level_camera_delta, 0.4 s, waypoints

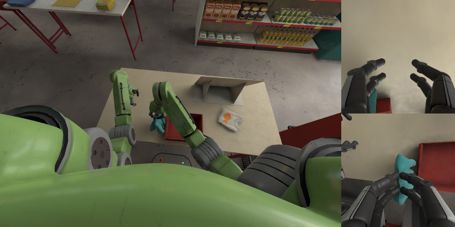R -88 637 289, -22 98 2, 97 22 -9, 0, tips 20 -5 147, 18 10 147, -18 11 146, -18 -4 147. L -268 712 447, 1 99 10, 16 -10 98, 57, tips 18 37 146, 18 -36 147, -18 -36 147, -18 37 147. Base. Camera 847, 0 91 42, 100 0 0

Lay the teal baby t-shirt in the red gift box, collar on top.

R643566489501499512500t499519489i500473486m500476489r500525485 L501500500500500500501t500500500i500500500m500500500r500500500 B500500500
